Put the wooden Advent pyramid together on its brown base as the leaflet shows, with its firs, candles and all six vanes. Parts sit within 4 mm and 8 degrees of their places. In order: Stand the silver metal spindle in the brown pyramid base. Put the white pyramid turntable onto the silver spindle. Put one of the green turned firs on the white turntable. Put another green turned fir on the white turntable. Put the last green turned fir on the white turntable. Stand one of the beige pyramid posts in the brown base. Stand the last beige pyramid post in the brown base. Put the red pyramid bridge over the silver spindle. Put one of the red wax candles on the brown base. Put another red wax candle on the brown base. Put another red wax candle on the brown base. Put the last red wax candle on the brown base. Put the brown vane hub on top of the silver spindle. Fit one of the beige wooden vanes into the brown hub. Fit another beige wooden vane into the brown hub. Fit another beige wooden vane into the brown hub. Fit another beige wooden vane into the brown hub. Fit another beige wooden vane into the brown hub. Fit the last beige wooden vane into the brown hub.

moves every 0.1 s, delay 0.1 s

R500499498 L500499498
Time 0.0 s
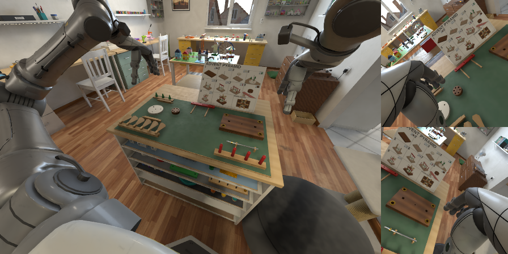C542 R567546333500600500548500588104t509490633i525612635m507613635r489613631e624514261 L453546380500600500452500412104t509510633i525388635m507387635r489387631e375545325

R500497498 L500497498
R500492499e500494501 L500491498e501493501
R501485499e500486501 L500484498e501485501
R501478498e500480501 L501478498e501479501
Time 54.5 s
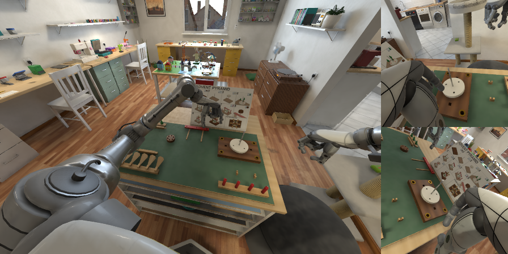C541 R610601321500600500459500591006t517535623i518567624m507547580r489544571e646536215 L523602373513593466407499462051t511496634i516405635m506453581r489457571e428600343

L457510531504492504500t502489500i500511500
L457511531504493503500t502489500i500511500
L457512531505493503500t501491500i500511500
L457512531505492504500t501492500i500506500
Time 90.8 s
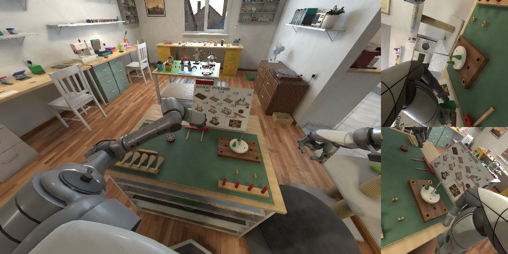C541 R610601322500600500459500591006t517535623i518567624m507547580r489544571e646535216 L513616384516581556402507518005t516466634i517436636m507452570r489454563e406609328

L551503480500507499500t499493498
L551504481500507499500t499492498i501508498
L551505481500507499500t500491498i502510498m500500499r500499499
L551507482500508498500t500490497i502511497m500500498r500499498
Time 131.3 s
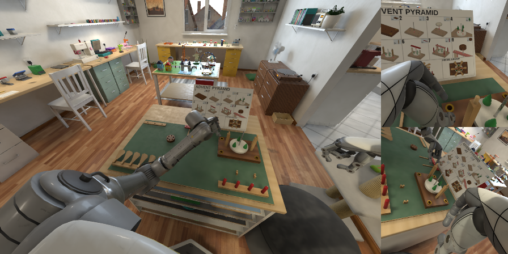C541 R628601312500600500450500586006t517535623i518567624m507547580r489544571e646534206 L539629386555583491484500401014t515471634i516428636m507453580r489457571e446631317

L475499531506500530500
L476502532505500530500i500498499
L477506532505500530500
L479510532506500530500
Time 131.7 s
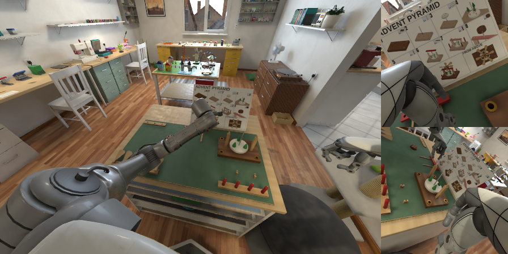C541 R627601312500600500450500586006t517535623i518567624m507547580r489544571e646534206 L526629400514599498483501401019t515474635i516425636m507453580r489457571e447618333

L480514531506500530500
L481518530506500529500
L483522528506500528500
L485528525506501525500
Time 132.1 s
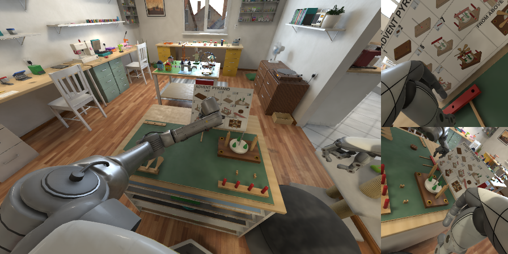C541 R627601312500600500450500586006t517535623i518567624m507547580r489544571e646534205 L516635414470595506483501401019t515474635i516425635m507453580r489457571e453607341

L487529520505501520500e519492503
L492525510503501511500
L497517503
L499509499
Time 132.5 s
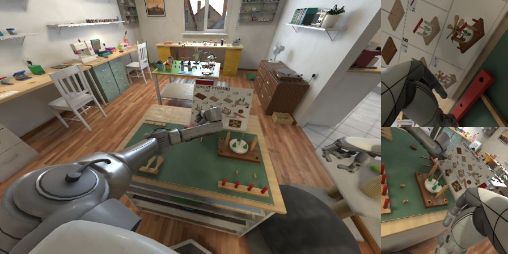C542 R627601312500600500450500586006t517535623i518567624m507547580r489544571e646534205 L510646423444582512482502402019t515474635i516425635m507453580r489457571e460604342

hold
hold
hold
hold
hold
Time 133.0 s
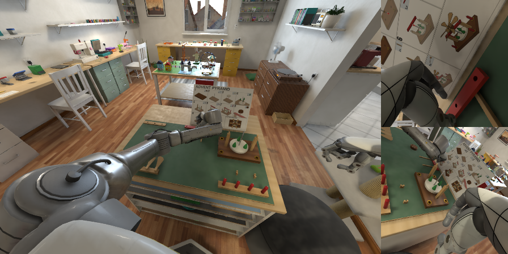C541 R627601312500600500450500586006t517535623i518567624m507547580r489544571e646534205 L510648423444582513482503402019t515474635i516425635m507453580r489457571e460605342

L500500499
hold
hold
hold
L498505499
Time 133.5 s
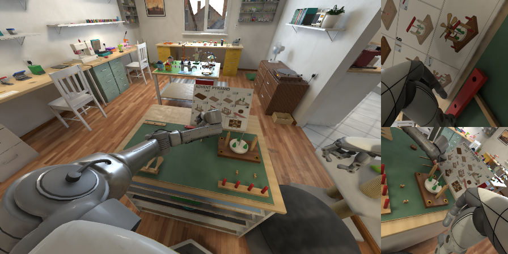C541 R627601312500600500450500586006t517535623i518567624m507547580r489544571e646534205 L510649423444582513482503402019t515474635i516425635m507453580r489457571e460605342

L497511499
L497513499
L498512500
L499507500
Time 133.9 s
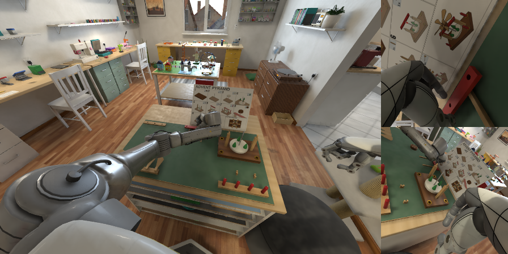C541 R627601312500600500450500586006t517535623i518567624m507547580r489544571e646534205 L510652423444582513482503402019t515474635i516425635m507453580r489457571e460606341

L499502499
hold
Lt501495500i500502501
Lt501493500i500504500
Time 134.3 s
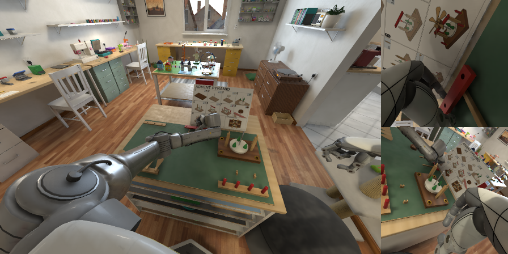C541 R627601312500600500450500586006t517535623i518567624m507547580r489544571e646534205 L510655423444582513482503402019t515474635i516425635m507453580r489457571e461607340

Li500505500
Lt501495500i500506500
Lt501495500i500505500
Lt500498499i500502499
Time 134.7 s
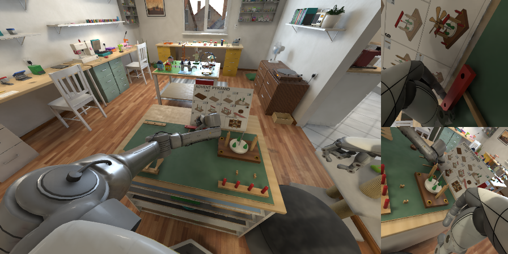C541 R627601312500600500450500586006t517535623i518567624m507547580r489544571e646534205 L510655423444582513482503402010t516467635i517429636m507453580r489457571e461607340

Lt501491497i501508497m500500499r500500499
Lt501484495i502516495m500500496r500500497
Lt502480493i503519494
Lt502481494i503519494m500500496r500500497
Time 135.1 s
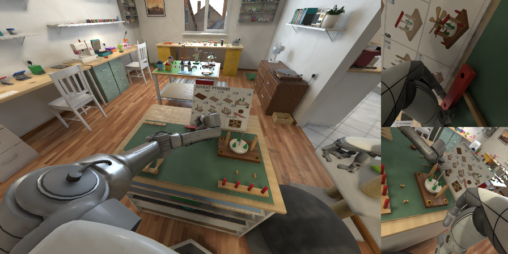C541 R627601312500600500450500586006t517535623i518567624m507547580r489544571e646534205 L510655423444582513482503402008t516466634i517431635m507453579r489457570e461607340

L499496499t502480494m500500497r500500497
L499490499t502481494m500500497r500500497
L499485500t502481494m500500497r500500497
L499484500t502481494m500500497r500499497
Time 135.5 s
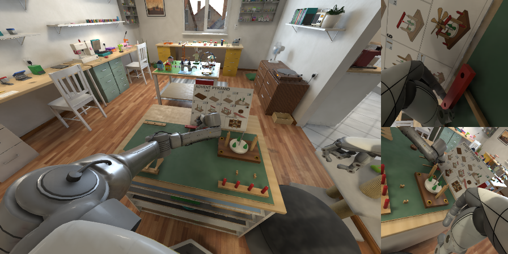C541 R627601312500600500450500586006t517535623i518567624m507547580r489544571e646534205 L510653423444582513481503402007t516465634i517431635m507453574r489457566e460606340

L499488499t502481494m500500497r500499497
L498494499t502481494m500500497r500499497
Lt502481494m500500497r500499498
L499499500t502481494m500499498r500499498
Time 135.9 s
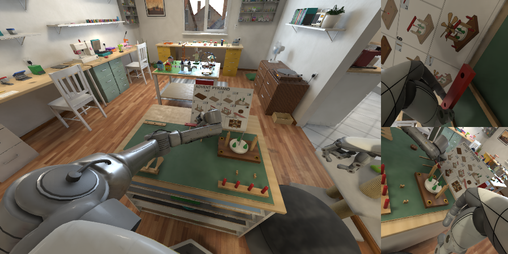C541 R627601312500600500450500586006t517535623i518567624m507547580r489544571e646534205 L510648423445582513481503402007t516465634i517431635m507453570r489456562e460605341

Lt502481494m500499498r500498499
L499495499500501500500t502481494m500499499
L500488497500503500500t502481494
L502479495500509500500t502481494
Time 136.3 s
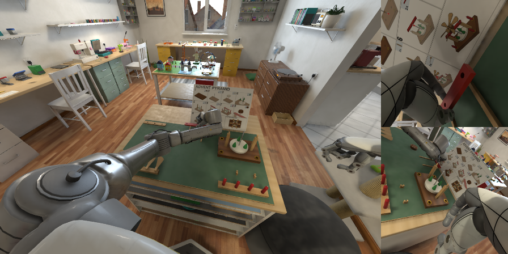C541 R627601312500600500450500586006t517535623i518567624m507547580r489544571e646534205 L510648423444582513481503402008t516465634i517431635m507452568r489454560e460605342

L505470492500518500500t502481494e476493507
L507466490500524500500t502481494e468491508
L508468488500528500500t502481494e467490507
L510472487499530500500t502481494
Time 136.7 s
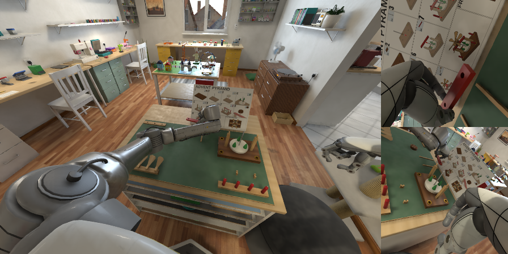C541 R627601312500600500450500586006t517535623i518567624m507547580r489544571e646534205 L513636421449582526459503409008t516465634i517431635m507452568r489453560e450603344

L511473487499531500500t501481494
L512474486499531500500t501481494
L512476485499531499500t501481494
L513477485499531499500t501481494
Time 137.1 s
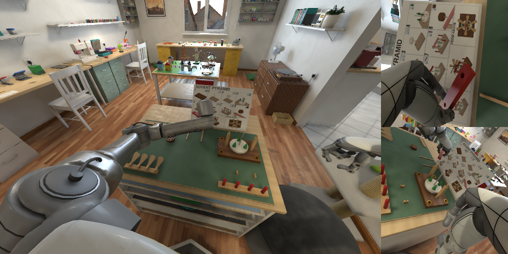C541 R627601312500600500450500586006t517535623i518567624m507547580r489544571e646534205 L518625416464582546423502436008t516465634i517431635m507452568r489453560e436598346

L514478484499531499500t501481494
L516479484499531499500t501481494
L517480484499531499500t501481494e484472508
L517481483499531499500t501481494
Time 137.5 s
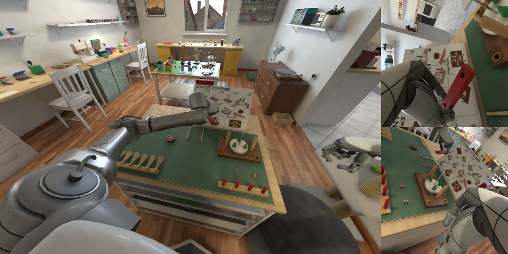C541 R627601312500600500450500586006t517535623i518567624m507547580r489544571e646534205 L526616410488582556403502477008t516465634i517431635m507452568r489453560e426590348

L517482483499531499500t501481494
L518484483499531499500t501481494
L519485483499531499500t501481494
L519487483498531500500t501481494
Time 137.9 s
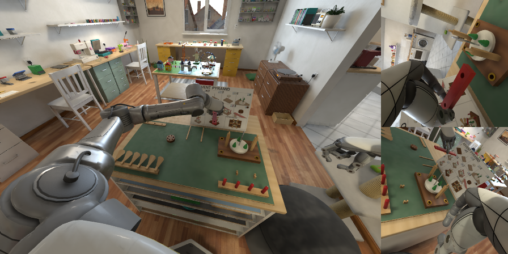C541 R627601312500600500450500586006t517535623i518567624m507547580r489544571e646534206 L535609403514582556402502522008t516465634i517431635m507452568r489453560e422577352

L520488484498531500500t501481494
L521489483499531499500t501481494
L522491482499531499500t501481494
L523492482499532500500t501481494
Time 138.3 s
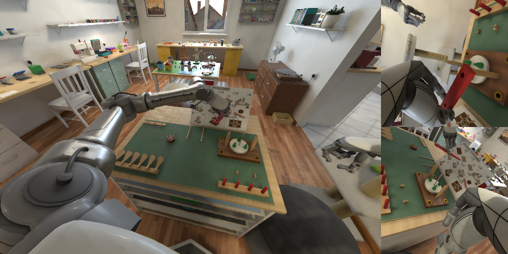C541 R627601312500600500450500586006t517535623i518567624m507547580r489544571e646534205 L544605396537582544422502562008t516465634i517431635m507452568r489453560e428568355

L524494482499532500500t501481494
L524496482499531500500t501481494
L524498482499531500500t501481494
L524501482499531501500t501481494
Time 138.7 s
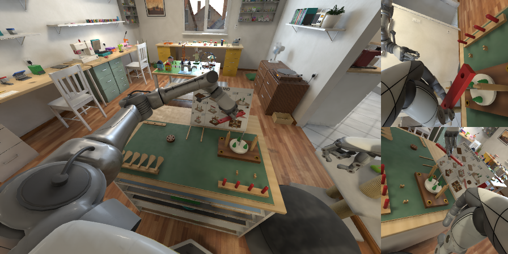C542 R627601312500600500450500586006t517535623i518567624m507547580r489544571e646534205 L555603387553582523457502590008t516465634i517431635m507452568r489453560e445568357

L524505483499531501500t501481494
L524511483500529501500t501481494
L524520483500526500500t501481494
L519523485500520501500t501481494
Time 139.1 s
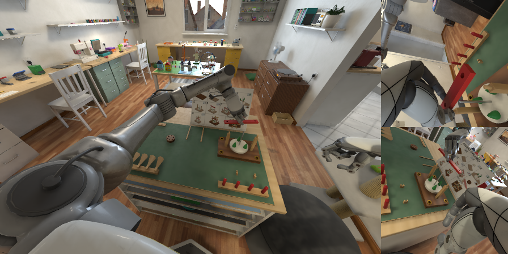C542 R627601312500600500450500586006t517535623i518567624m507547580r489544571e646534205 L565606379557582497501503600008t516465634i517431635m507452568r489453560e470567355

L509519490500510501500t501481494
L501512495500503501500t501481494
L497507498t501481494
L498502499501500500500t501481494
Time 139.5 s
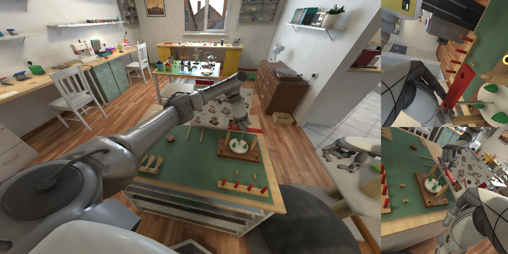C541 R627601312500600500450500586006t517535623i518567624m507547580r489544571e645534205 L570614375555582486520504598008t516465634i517431635m507452568r489453560e485567350

Lt501481494
Lt501481494
Lt501481494
Lt501481494
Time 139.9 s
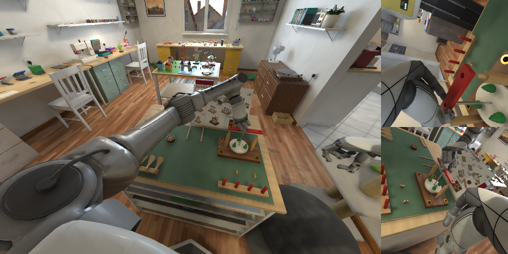C541 R627601312500600500450500586006t517535623i518567624m507547580r489544571e646534205 L570615375555582486520503598008t516465634i517431635m507452568r489453560e486567350

Lt501481494
L497498499t501481494
L496498498t501481494
Lt501481494
Lt501481494
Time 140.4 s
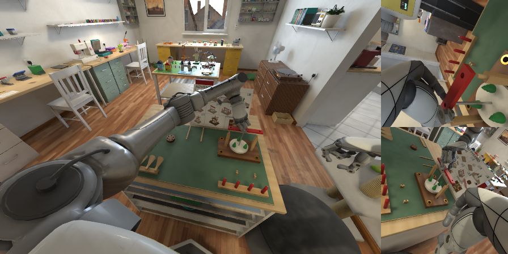C541 R627601312500600500450500586006t517535623i518567624m507547580r489544571e646534205 L570615375555582486520503598008t516465634i517431635m507452568r489453560e485567350

Lt501481494
Lt501481494
Lt501481494
L497500498t501481494
L496502498499501499500t501481494
L497502499t501481494
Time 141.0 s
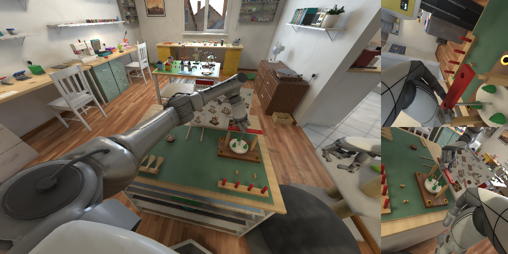C541 R627601312500600500450500586006t517535623i518567624m507547580r489544571e646534205 L570615375555582486520503598008t516465634i517431635m507452568r489453560e485567350

L498501499t501481494
L498502498t501481494
L498503498t501481494
L498505498t501481494
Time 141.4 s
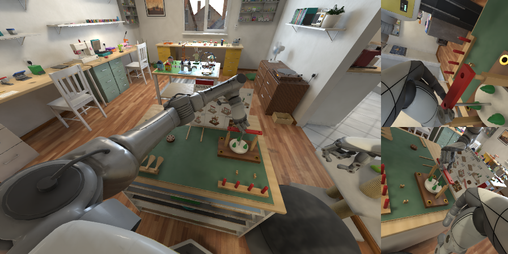C541 R627601312500600500450500586006t517535623i518567624m507547580r489544571e646534205 L569616375556582485520504598008t516465634i517431635m507452568r489453560e485568350

L498506498t501481494
L497504498t501481494
Lt501481493
Lt501481493
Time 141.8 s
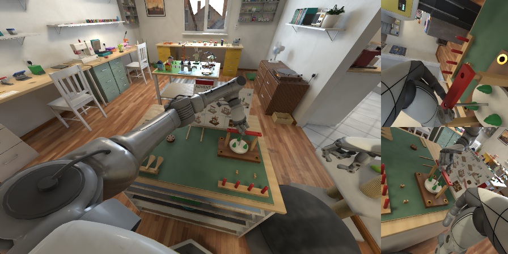C541 R627601312500600500450500586006t517535623i518567624m507547580r489544571e646534205 L569619375556582485521504598008t516465634i517431635m507452568r489453560e486569350

L498499498t501481494
Lt500481494i503519494
Lt500481494
Lt500481494
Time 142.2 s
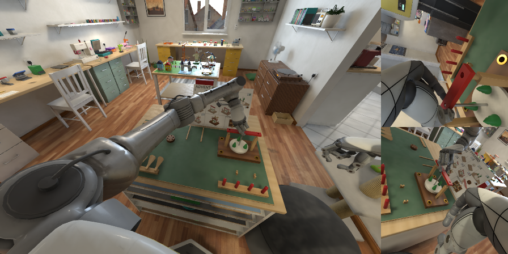C541 R627601312500600500450500586006t517535623i518567624m507547580r489544571e646534205 L569619375556582485521504598008t516465634i517431635m507452568r489453560e486569350

L499499498t501481494
Lt500481493
Lt500481493
Lt500481494
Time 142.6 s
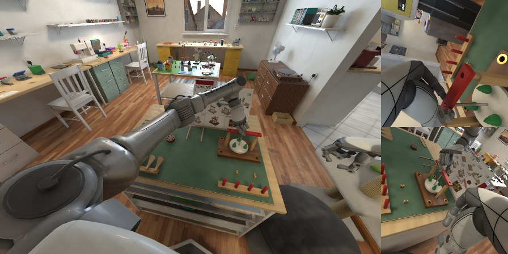C541 R627601312500600500450500586006t517535623i518567624m507547580r489544571e646534205 L570619375556582485521504598008t516465634i517431635m507452568r489453560e486569349

Lt500481494
Lt500481494
L497499499500499500500t500481494
Lt500481494
L497501499t500481494
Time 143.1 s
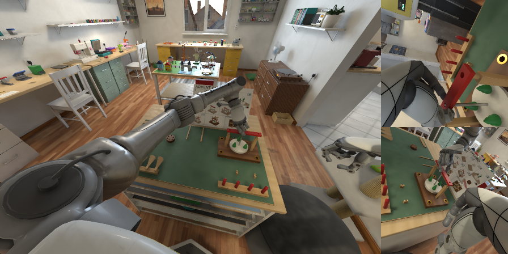C541 R627601312500600500450500586006t517535623i518567624m507547580r489544571e646534205 L570619375556582485520504598008t516465634i517431635m507452568r489453560e486569350

L498502498t501481494
L498503498t501481494
L498504498t501481494
L498506499t501481494
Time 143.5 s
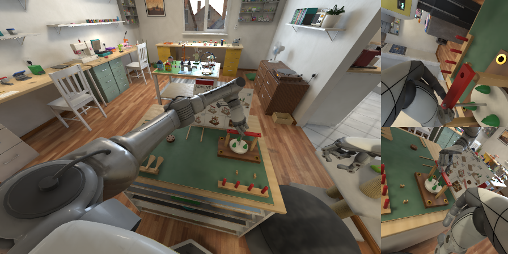C541 R627601312500600500450500586006t517535623i518567624m507547580r489544571e646534205 L569620375556582486520504598008t516465634i517431635m507452568r489453560e486570349

L498507499t501481494
L498506498t501481494i503520493
L498504498t501481494
Lt500481493
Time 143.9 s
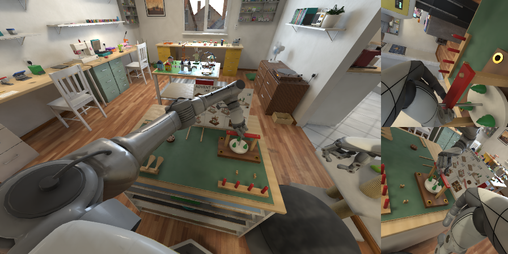C541 R627601312500600500450500586006t517535623i518567624m507547580r489544571e646534205 L569624375556582485520504598008t516465634i517431635m507452568r489453560e487571349

Lt500481493
Lt500481493
L497499499t500481494
Lt500490497i501510497
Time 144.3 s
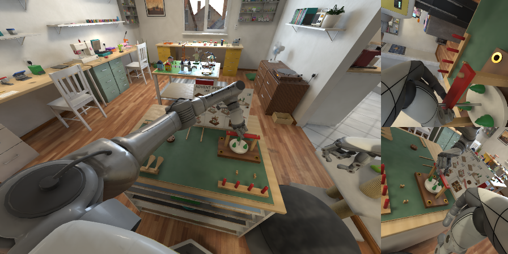C541 R627601312500600500450500586006t517535623i518567624m507547580r489544571e646534205 L570624375556582486520504598008t516465634i517431635m507452568r489453560e487571349

L498499498t500500501i500501500
Lt500501500i500499500
hold
Lt500500499i500499500
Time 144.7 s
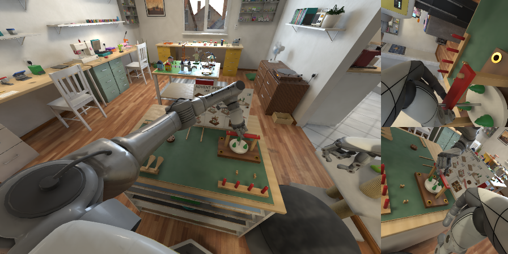C541 R627601312500600500450500586006t517535623i518567624m507547580r489544571e646534205 L569624375556582486520504598010t516467635i517430636m507452568r489453560e487571349

Lt500501500i500499500
Lt499505500i500495500m500500501
Lt499507500i500494500m500501506r500502505
Li499496500m500502508r500503507
Li499500500m500502508r500503507
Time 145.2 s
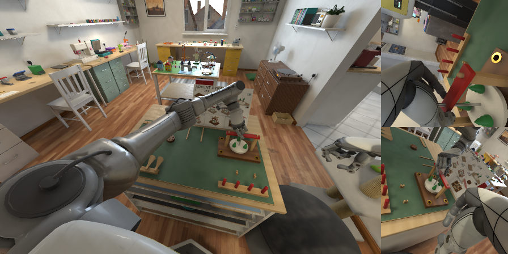C541 R627601312500600500450500586006t517535623i518567624m507547580r489544571e646534205 L569624375556582486520504598017t515472634i517425636m507452570r489454562e487571348

L495495499m500500506r500501506
L491489500i500501500m500500502e494494504
L485481494500498501500m500500502e475493512
L479476481500496505500m500500502r500500501e456496515
